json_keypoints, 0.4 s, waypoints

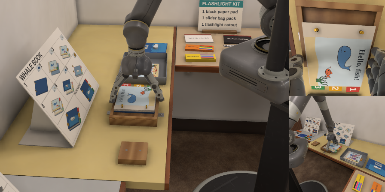R 385 346 56, 2 1 -100, 65 76 2, 152, tips 0 -94 176, 30 90 178, 0 90 178, -30 89 178. Base. Camera -636 1039 804, 69 -50 -52, -59 -81 -1
{"arm": {"points": [383.1, 344.3, 176.0, 328.8, 280.7, 54.3, 441.2, 411.2, 57.8], "thumb": [0.0, -93.8, 175.7], "index": [30.3, 89.8, 178.1], "middle": [0.0, 89.7, 178.1], "ring": [-30.3, 89.4, 178.3]}, "base": [0.0, 0.0, 0.000]}

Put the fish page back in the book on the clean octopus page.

{"arm": {"points": [412.7, 316.2, 210.4, 358.0, 253.5, 88.3, 471.0, 383.6, 92.5], "thumb": [0.0, -90.7, 177.0], "index": [30.3, 88.9, 178.3], "middle": [0.0, 88.8, 178.3], "ring": [-30.3, 88.7, 178.4]}}
